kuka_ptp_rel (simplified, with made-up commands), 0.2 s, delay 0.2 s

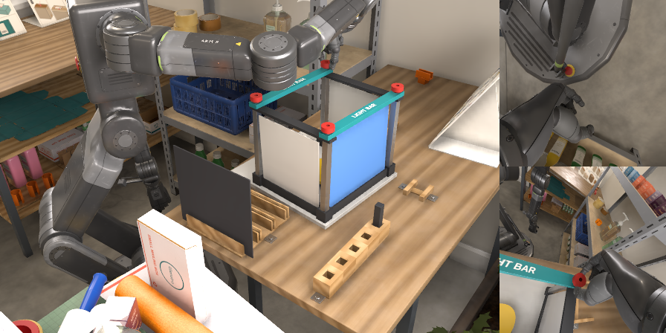R joints 87 37 -73 68 115 -88 -66, 526 -175 1069, 1 -1 -100, -15 99 -1, 13, tips 14 27 124, 15 68 125, 6 43 74, -10 40 66, -21 39 59. L joints -2 15 -69 30 -26 -22 2, 56 309 388, 14 72 -68, -8 69 72, 27, tips 15 -17 124, 15 -76 126, 7 -44 74, -10 -40 66, -21 -39 59. Torso joints 336. Base. Camera -68 -1364 1629, 24 79 -56, 95 -32 -5

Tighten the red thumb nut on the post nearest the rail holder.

R: PTP_REL {A1 2.68, A2 3.79, A3 -4.20, A4 9.90, A5 -12.57, A6 7.57, A7 27.64}
R: GRIP(0.0)
R: SET_thumb({thumb_x 0.9, thumb_y 1.6, thumb_z 0.3})
R: SET_middle({middle_x 0.1, middle_y 0.1, middle_z -2.5})
R: SET_ring({ring_x 0.0, ring_y -0.1, ring_z -2.5})
R: SET_little({little_x 0.8, little_y 0.0, little_z -1.2})
L: PTP_REL {A1 -0.22, A2 0.76, A3 -0.11, A4 1.66, A5 0.99, A6 -0.79, A7 -0.89}
L: GRIP(26.9)
SET_torso({t1 -1.7})
